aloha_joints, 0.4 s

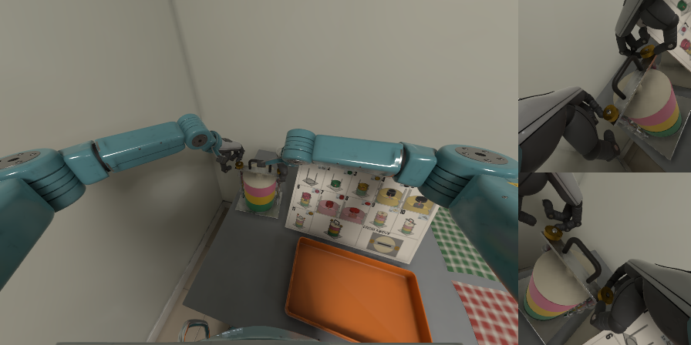R joints 83 25 -90 97 42 -77 79, 549 -76 193, 0 0 -100, 100 -2 0, 13, tips 17 27 107, 18 65 108, 6 45 64. L joints 82 31 -86 84 65 -51 24, 587 92 193, 0 -1 -100, -83 56 0, 16, tips 17 -23 106, 17 -67 107, 7 -43 74. Torso joints 352. Base. Head 0 46. Camera 133 0 629, 69 0 -72, 0 -100 0
[1.435, 0.535, -1.499, 1.464, 1.134, -0.895, 0.424, 0.17, 0.017, -0.023, 0.106, 0.017, -0.067, 0.107, 0.007, -0.043, 0.074, 1.454, 0.444, -1.573, 1.694, 0.736, -1.340, 1.376, 0.14, 0.017, 0.027, 0.107, 0.018, 0.065, 0.108, 0.006, 0.045, 0.064, 0.352, 0.000, 0.000, 0.000, 0.001, 0.803]

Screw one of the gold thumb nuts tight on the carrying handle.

[1.435, 0.536, -1.499, 1.464, 1.134, -0.895, 0.423, 0.09, 0.017, -0.029, 0.106, 0.017, -0.065, 0.108, 0.007, -0.043, 0.074, 1.455, 0.441, -1.573, 1.692, 0.737, -1.341, 1.375, 0.10, 0.017, 0.028, 0.105, 0.018, 0.061, 0.106, 0.007, 0.045, 0.064, 0.352, 0.000, 0.000, 0.000, 0.003, 0.803]
